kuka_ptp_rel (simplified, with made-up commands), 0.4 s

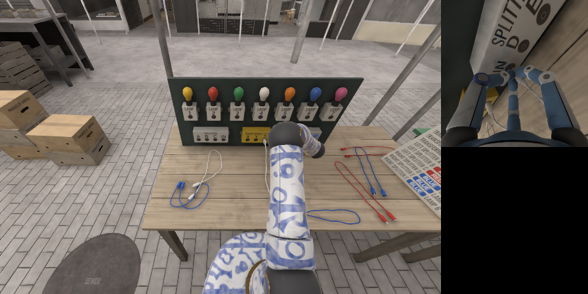R joints 1 59 -41 92 -57 -48 -116, 708 -242 108, 80 1 -60, -60 0 -80, 5, tips 0 -7 143, 12 3 145, -12 3 145. Torso joints 569. Base. Head 0 46. Camera 20 151 775, 70 0 -72, 0 -100 0

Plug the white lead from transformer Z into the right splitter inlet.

PTP_REL {A1 -0.54, A2 -0.14, A3 0.00, A4 0.00, A5 0.47, A6 1.23, A7 0.57}
GRIP(0.0)
SET_index({index_x -0.1, index_y 0.0, index_z 0.0})
SET_middle({middle_x 0.1, middle_y 0.1, middle_z -0.9})
